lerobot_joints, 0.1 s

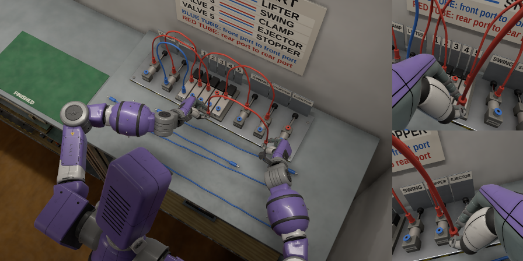R joints 129 62 -101 103 65 -35 93, 638 -196 141, 26 65 -71, 93 -38 -1, 1, tips 13 36 124, 16 59 126, 7 45 63, -10 43 56. L joints 125 41 -95 109 39 -62 132, 637 52 140, 38 -59 -71, -84 -55 1, 1, tips 13 -36 124, 16 -59 126, 6 -45 63, -10 -43 56. Torso joints 361. Base. Camera 16 -322 1482, 36 25 -90, 52 -86 -3
{"right_j1.pos": 129.0, "right_j2.pos": 62.3, "right_j3.pos": -100.7, "right_j4.pos": 102.8, "right_j5.pos": 65.0, "right_j6.pos": -35.3, "right_j7.pos": 93.4, "right_grip.pos": 1, "right_thumb_x.pos": 12.8, "right_thumb_y.pos": 35.5, "right_thumb_z.pos": 124.3, "right_index_x.pos": 16.2, "right_index_y.pos": 58.7, "right_index_z.pos": 126.5, "right_middle_x.pos": 6.5, "right_middle_y.pos": 44.8, "right_middle_z.pos": 62.8, "right_ring_x.pos": -9.8, "right_ring_y.pos": 42.6, "right_ring_z.pos": 55.6, "left_j1.pos": 124.6, "left_j2.pos": 40.7, "left_j3.pos": -95.2, "left_j4.pos": 108.6, "left_j5.pos": 39.5, "left_j6.pos": -61.7, "left_j7.pos": 132.3, "left_grip.pos": 1, "left_thumb_x.pos": 12.9, "left_thumb_y.pos": -35.9, "left_thumb_z.pos": 124.2, "left_index_x.pos": 15.7, "left_index_y.pos": -59.0, "left_index_z.pos": 126.4, "left_middle_x.pos": 6.2, "left_middle_y.pos": -44.9, "left_middle_z.pos": 62.5, "left_ring_x.pos": -10.1, "left_ring_y.pos": -43.2, "left_ring_z.pos": 55.6, "t1.pos": 361.4, "forward.pos": 0.0, "left.pos": 0.0, "turn_left.pos": 0.0}

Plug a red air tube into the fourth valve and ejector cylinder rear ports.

{"right_j1.pos": 128.9, "right_j2.pos": 60.4, "right_j3.pos": -100.3, "right_j4.pos": 99.9, "right_j5.pos": 62.5, "right_j6.pos": -37.0, "right_j7.pos": 96.7, "right_grip.pos": 0, "right_thumb_x.pos": 15.3, "right_thumb_y.pos": 48.5, "right_thumb_z.pos": 120.3, "right_index_x.pos": 18.0, "right_index_y.pos": 45.4, "right_index_z.pos": 122.2, "right_middle_x.pos": 6.5, "right_middle_y.pos": 44.9, "right_middle_z.pos": 62.8, "right_ring_x.pos": -9.8, "right_ring_y.pos": 42.3, "right_ring_z.pos": 55.8, "left_j1.pos": 125.8, "left_j2.pos": 37.1, "left_j3.pos": -96.5, "left_j4.pos": 105.4, "left_j5.pos": 38.1, "left_j6.pos": -68.1, "left_j7.pos": 139.0, "left_grip.pos": 0, "left_thumb_x.pos": 14.1, "left_thumb_y.pos": -47.8, "left_thumb_z.pos": 120.2, "left_index_x.pos": 18.5, "left_index_y.pos": -45.0, "left_index_z.pos": 121.4, "left_middle_x.pos": 6.2, "left_middle_y.pos": -44.9, "left_middle_z.pos": 63.0, "left_ring_x.pos": -10.1, "left_ring_y.pos": -43.3, "left_ring_z.pos": 55.7, "t1.pos": 358.2, "forward.pos": 0.0, "left.pos": 0.2, "turn_left.pos": 0.0}
